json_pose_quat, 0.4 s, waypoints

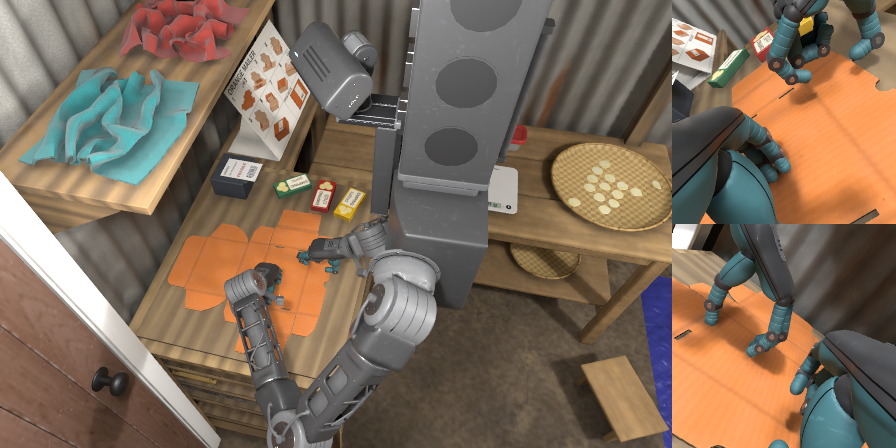R 273 -49 42, 26 -1 -97, 97 -2 26, 29, tips 16 17 107, 16 78 108, 6 44 74, -10 40 66. L 378 37 27, 1 0 -100, 1 100 0, 51, tips 13 -14 124, 21 -81 125, 4 -80 125, -12 -81 121. Base. Camera 65 652 1216, 12 -59 -80, -98 -19 -2
{"right": {"position": [0.273, -0.049, 0.042], "rotation": [0.096, 0.708, 0.694, 0.089], "gripper": 0.029, "thumb": [0.016, 0.017, 0.107], "index": [0.016, 0.078, 0.108], "middle": [0.006, 0.044, 0.074], "ring": [-0.010, 0.040, 0.066]}, "left": {"position": [0.378, 0.037, 0.027], "rotation": [0.003, 0.007, 1.000, -0.001], "gripper": 0.051, "thumb": [0.013, -0.014, 0.124], "index": [0.021, -0.081, 0.125], "middle": [0.004, -0.080, 0.125], "ring": [-0.012, -0.081, 0.121]}, "base": [0.000, 0.000, 0.000]}

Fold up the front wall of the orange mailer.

{"right": {"position": [0.260, -0.049, 0.036], "rotation": [0.073, 0.711, 0.697, 0.064], "gripper": 0.030, "thumb": [0.016, 0.016, 0.107], "middle": [0.006, 0.043, 0.074]}, "left": {"position": [0.376, 0.039, 0.012], "rotation": [0.000, 0.011, 1.000, -0.003], "gripper": 0.036, "thumb": [0.009, -0.019, 0.124], "index": [0.021, -0.082, 0.126], "middle": [0.003, -0.080, 0.125]}}
